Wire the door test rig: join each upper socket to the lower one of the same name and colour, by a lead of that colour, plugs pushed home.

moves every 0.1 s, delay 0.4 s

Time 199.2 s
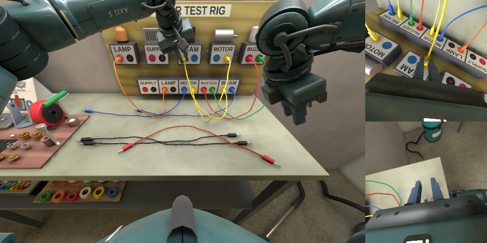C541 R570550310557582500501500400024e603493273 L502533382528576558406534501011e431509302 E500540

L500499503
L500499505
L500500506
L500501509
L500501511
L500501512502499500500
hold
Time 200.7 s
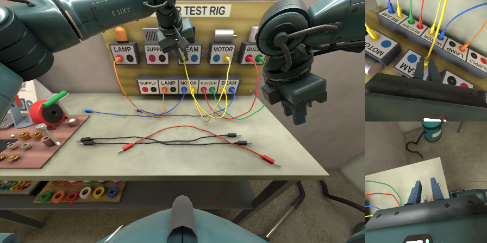C541 R570551310557582500501500400024e603493272 L502533383528576558406534500011e432509302 E500540

hold
hold
hold
hold
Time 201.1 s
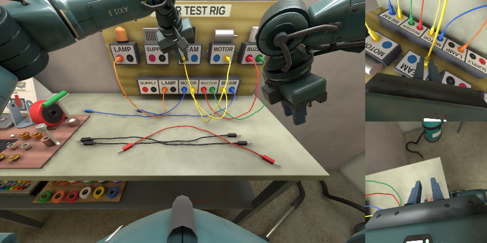C541 R570550310557582500501500400024e603493272 L502532382528576558406534500011e431509302 E500540

L500501500
L500502500
L501502501
L501501502
L501501504
L500501506
L500500509
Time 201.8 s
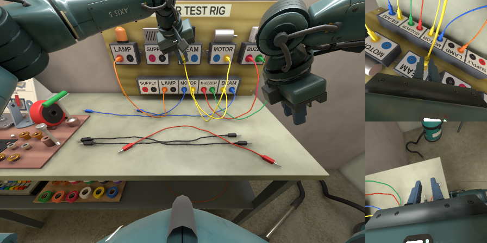C541 R570550310557582500501500400024e603493273 L502533382528576558406534500011e431509302 E500540

L500500510501500500500
L500502508
hold
hold
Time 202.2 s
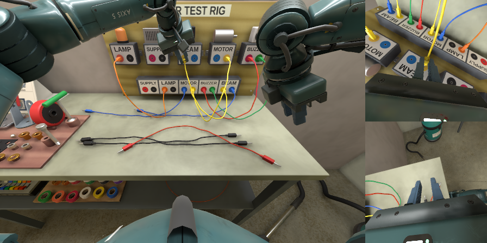C541 R570550310557582500501500400024e603493273 L502534384528576558406534500011e433510303 E500540

R500500501
L500501504
L500501507501500500500
L500502510502499500500
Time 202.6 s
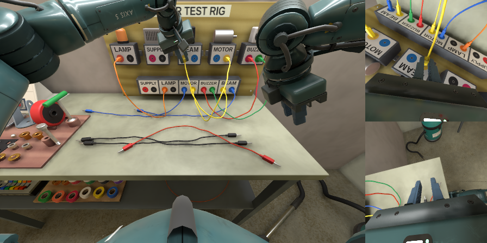C541 R570550310557582501501500400024e603493273 L503533386528576558406534501011e434510303 E500540

L500502512504499500500
L501503514505499500500
L501503514505499499500
L500503515
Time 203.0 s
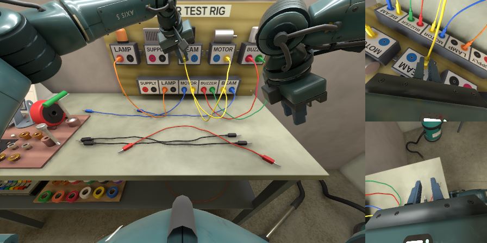C541 R570550310557582501501500400024e603493273 L503533387528576559406534501011e435511304 E500540

L500503516500500500500
L500502517497501500500
L500503515498501499500
L500503514502500499500
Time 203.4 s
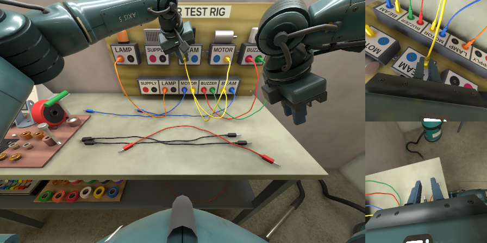C541 R570550310558582501501500400024e603493273 L503533388528575560406534501011e436511304 E500540

L501504515505499499500
L501505516507498499500
L501505516507498499500
hold
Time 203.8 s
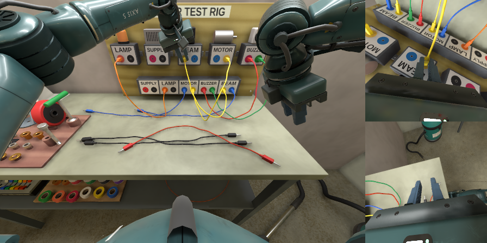C541 R570550310558582501501500400024e603493273 L503533389528578556406534500011e440512305 E500540

hold
L501504516504500500500
L500504516503501500500
L501504518503501499500
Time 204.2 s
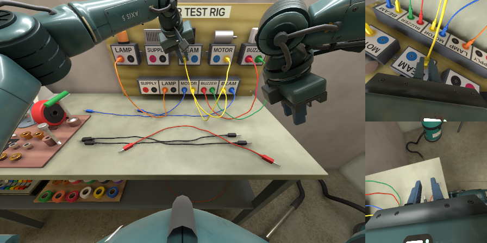C540 R570550310558582501501501400024e603493274 L503533390528576558406534500011e439512305 E500540

L501505519
L501505519505500499500
hold
hold
L500503510502501499500
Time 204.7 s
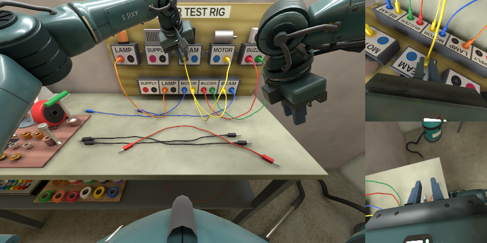C540 R570550310558582501501501400024e603493274 L503533390528577557406534501011e439512305 E500540

L499501502499501499513
L499500500
L501500498500501500500
hold
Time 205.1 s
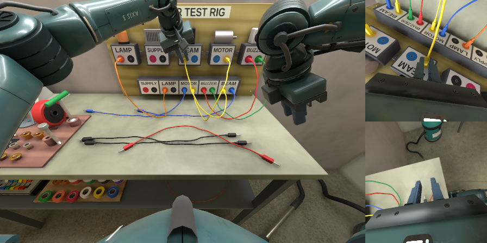C540 R570550310558582501501501400024e603493274 L503533390528577557406534501011e439512306 E500540

hold
hold
L499498499
L496491494
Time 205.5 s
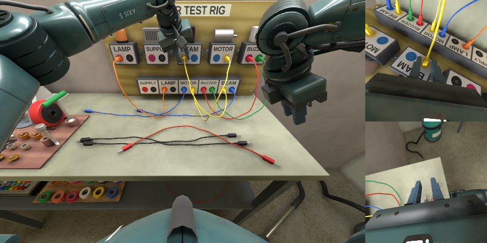C541 R570550310557582500501500400024e603493273 L502533389529578556406534502024e438512304 E500540

L490484489500499500500
L474483485500493501500e477483489
Re498497498 L460486484500488503500
L451492486499484504500
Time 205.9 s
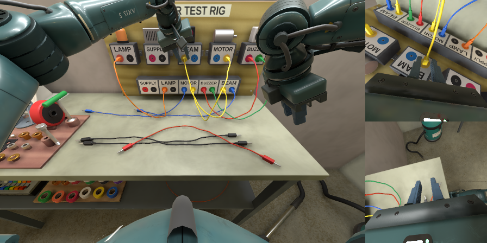C541 R570550310557582500501500400024e603493272 L502533388529578556406534502024e437512304 E500540

L448498489499482504500
L448501491499481504500
L448501491499482504500
L447502491498482504500
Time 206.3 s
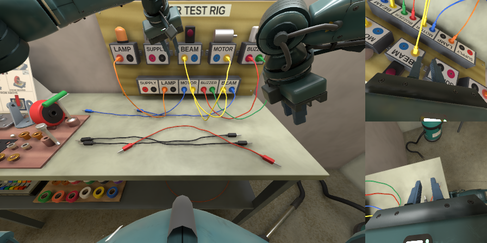C541 R570550310557582500501500400024e602492272 L489526382520578559406532490024e428505300 E500540

L448502491498481504500
L448502491498481504500
L448501491498481504500
L447502492497481504500e488496490
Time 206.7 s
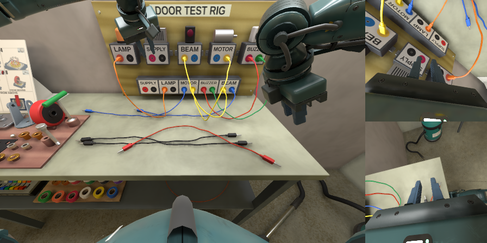C541 R570550310557582500501500400024e602492272 L466526378499579561410526464024e416502294 E500540

L448502492497482503500
L449503491497482503500
L448505491497481503500
L449509491497481503500
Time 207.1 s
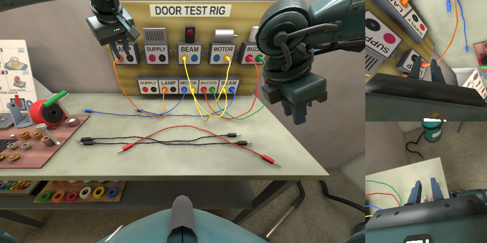C541 R570550310557582500501500400024e602492272 L446527374480580556421521442024e408501289 E500540

L450514492496482503500
L453521493496482502500
L457528494496481502500
L465537494496481502500
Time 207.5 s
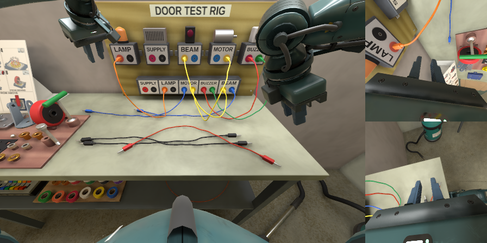C541 R570550310557582500501500400024e602492272 L420529370460581543443514419024e403501285 E500540

L474544496496482502500
L481548498496482502500e505516513
L485548499497482501500
L489541499497485500500
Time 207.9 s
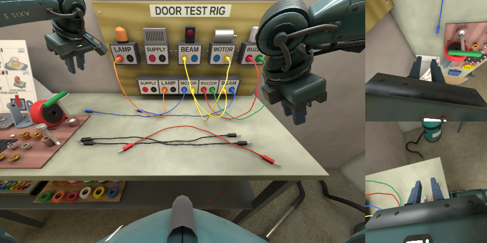C541 R570550310557582501501500400024e602492272 L400539367448582525467508406024e399505285 E500540

L493535499497488500500
L497525499499493500500
L499517499499496500500
L500508500
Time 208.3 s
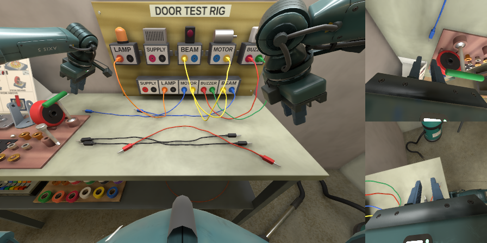C541 R570551310557582501501500400024e602492272 L392560366443582505494502400024e400513291 E500540

hold
L500500500
hold
hold
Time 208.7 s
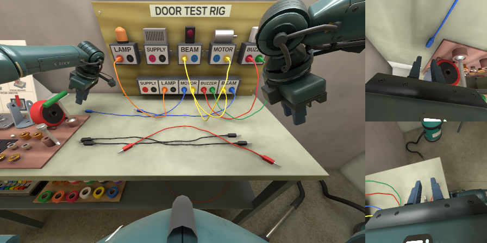C541 R570551310557582501501500400024e602492272 L391570366443582497504500400024e402519295 E500540

hold
L502507500
L504515499
L503520499500499500500
L502521499
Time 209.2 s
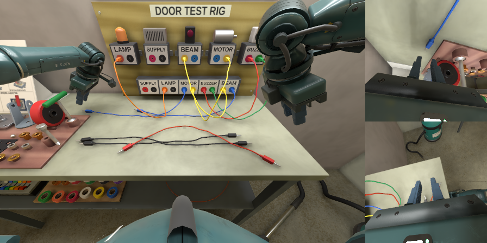C541 R570551310557582500501500400024e602492272 L391570366443582497504500400024e402519295 E500540

L502519499500499500500
L501515499
L501510500
L500507500
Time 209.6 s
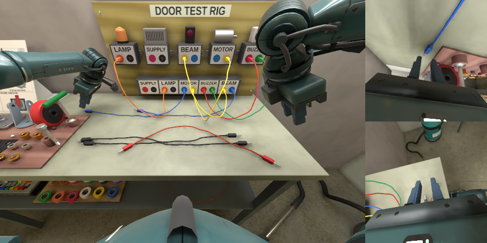C541 R570551310557582500501500400024e602492272 L392575366443582497504500400024e402521296 E500540

hold
L500502500
L500502500500500500476
hold
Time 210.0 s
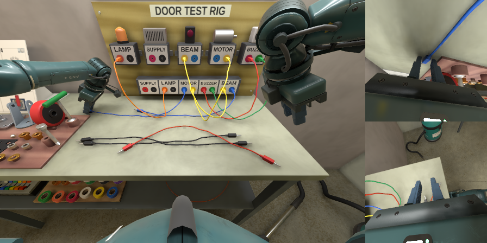C541 R570551310557582500501500400024e602492272 L392581366443582497505500400024e402524296 E500540

hold
hold
hold
hold
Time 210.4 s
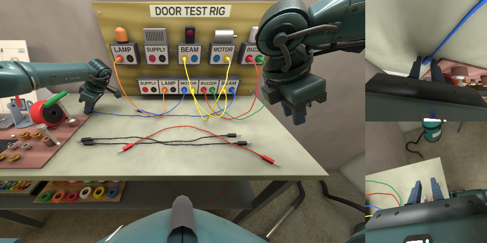C541 R570551310557582501501500400024e602492272 L392582366443582497505500400024e402525297 E500540

L502491499500501500500
L506480497501503500500
L518474489503506500500
L530476478505510500500
L537484471506512499500
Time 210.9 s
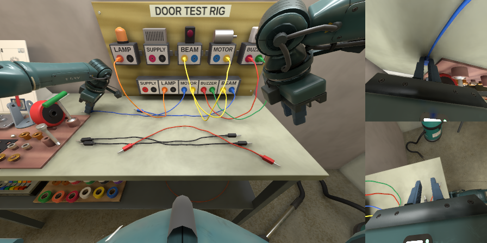C541 R570551310557582500501500400024e602492272 L392582366443582497505500400011e402524297 E500540

L539491467506512499500e483486478
L540496465506513499500e486489481
L540497464506513498500e488492484
L540497464506513497500e491493487
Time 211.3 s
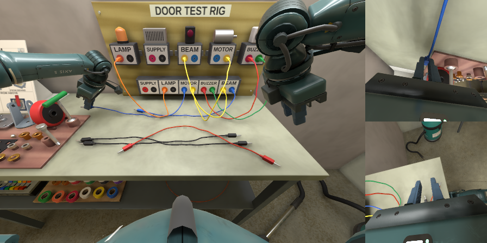C541 R570551310557582500501500400024e602492272 L400573361442582507496505400011e397518291 E500540

L540497465506513497500
L542496468506513498500
L544494471505513497500
L547491477505513497500
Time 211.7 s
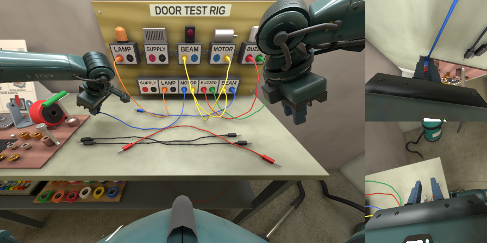C541 R570550310557582500501500400024e602492272 L417570346447581526476515404011e391513282 E500540

L549488483505513496500
L550486490505514496500e523484510
L550484496505514496500e525483510
L549481501505513496500e525485509
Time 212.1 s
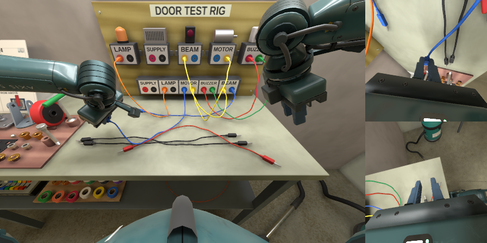C541 R570550310557582500501500400024e602492272 L435568332457579543458525412011e391510280 E500540

L548478506505513495500
L547476510505514495500
L545475513505514495500
L543474516505513495500
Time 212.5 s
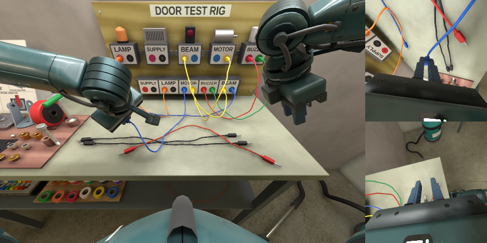C541 R570550310557582500501500400024e602492272 L457562327471577557443534425011e400503285 E500540

L541473518504513494500
L540472520504514494500e512497504
L540472523504514494500e513498505
L540474525504514494500e514501508
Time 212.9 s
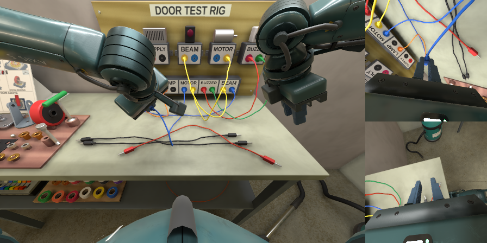C541 R570550310557582500501500400024e602492272 L475553329486574565433542439011e410499288 E500540

L539478527503513494500
L539481530503513493500
L539485533503513493500
L538489535503514493500
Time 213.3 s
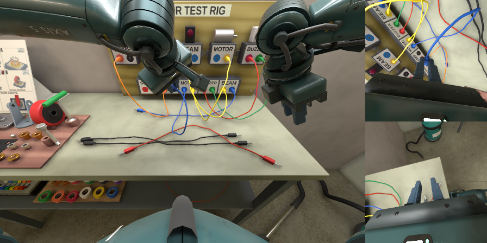C541 R570550310557582501501500400024e602492272 L496540339509570571426552458011e416498291 E500540

L537494537502514493500
L534497538501513493500
L531500536501512494500
L526502533501510495500
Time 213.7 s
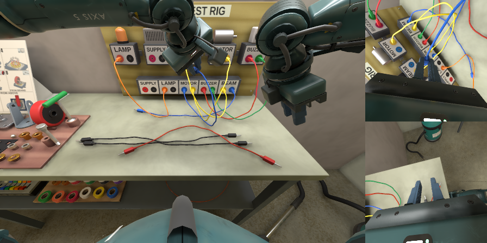C541 R570551310557582501501500400024e602492272 L513531352529565570424560475011e424501296 E500540

L521504529501508495500
L515506525501507496500
L511508520501505498500
L507507515500502499500
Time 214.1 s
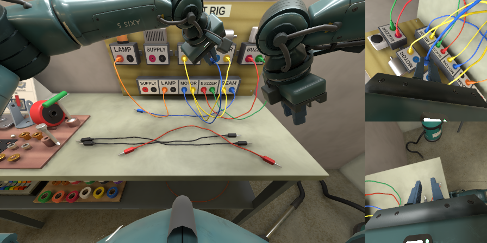C541 R570551310557582501501500400024e602492272 L528529367548561563427568491011e433510303 E500540

L505505510500501499500
hold
L500501501
hold
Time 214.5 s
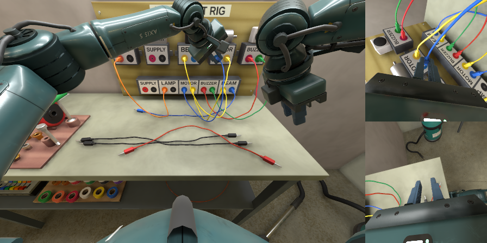C541 R570551310557582501501500400024e602492272 L535531378558557558430571499011e442517306 E500540

hold
hold
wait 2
L500501504
L500502507
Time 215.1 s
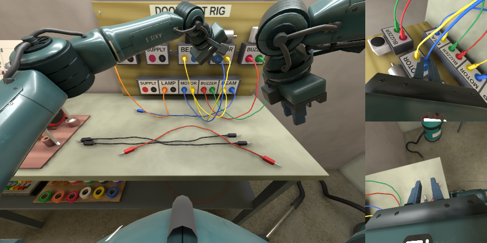C541 R570551310557582500501500400024e602492272 L537533381559557558431572500011e444519307 E500540

L500502507
L500501507
L501500509501500500500
L501500511
L500501508
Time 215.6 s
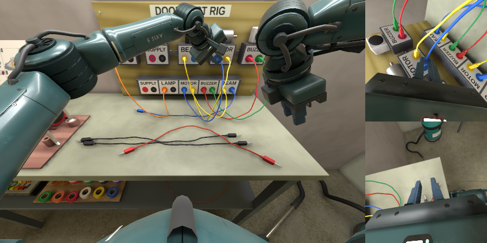C541 R570551310557582500501500400024e602492272 L537533383559557558431572500011e445520307 E500540

hold
hold
L500501503
L500501503
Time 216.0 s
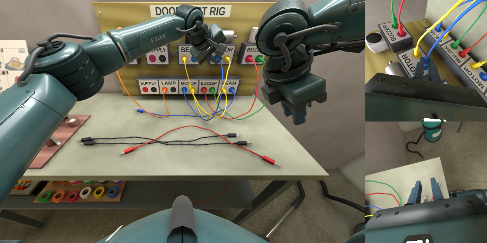C541 R570550310557582501501500400024e602492272 L537533386559557558430572500011e448521308 E500540

L500501506501499500500
L501501510
L501502513502498500500
L502502516504498500500
L502502518503499499500
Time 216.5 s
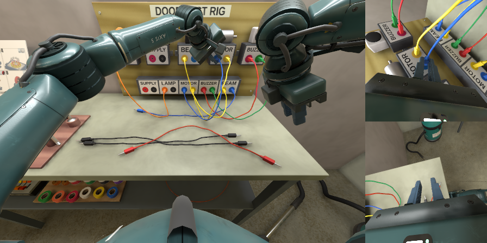C541 R570550310557582501501500400024e602492272 L537533387559556558431572501011e449521308 E500540

L502502519502500499500
L502502516502499499500
L502503517504497499500
hold
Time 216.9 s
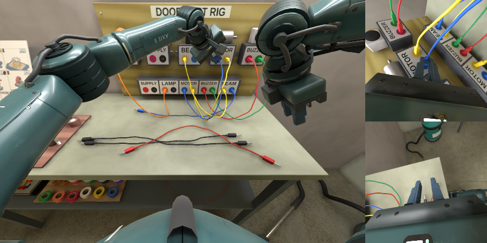C541 R570550310558582501501500400024e602492273 L537533389558557559430571500011e451522308 E500540

hold
L501501509502499498500
L500500502500500498513
L500500500
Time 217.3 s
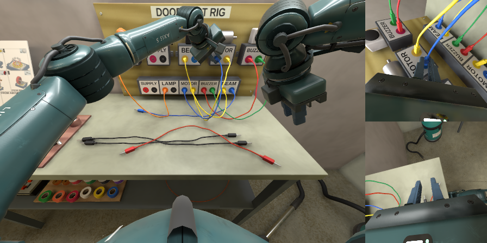C540 R570550310558582501501501400024e603492273 L537533390558557558429571501011e453522308 E500540

hold
hold
L500500500500500500500
hold
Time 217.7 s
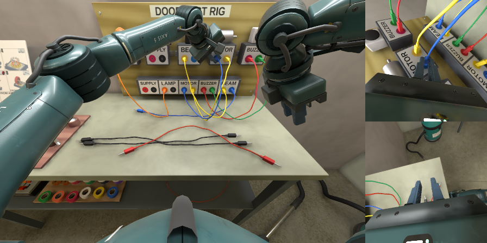C541 R570551310557582501501500400024e602492272 L536533389559557558430572501011e451522307 E500540

hold
hold
L499499499
L494494494
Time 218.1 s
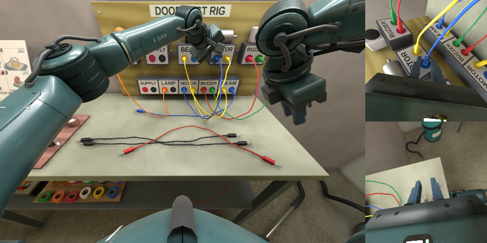C541 R570551310557582500501500400024e602492272 L537533389559556558430572501024e451522307 E500540

L486489488500499501500
L473488481500495504500
L463490475500491507500
L458494473499487509500
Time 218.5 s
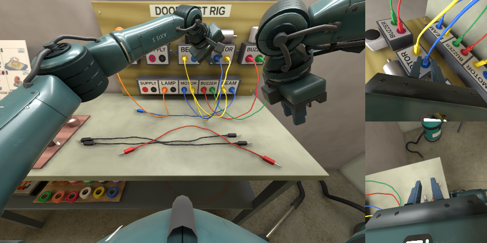C541 R570551310557582500501500400024e602492272 L536533388559557558430572501024e450522307 E500540

L456499473498485511500
L455502474497485511500e475475483
L454503474496485511500
L454505474496485511500
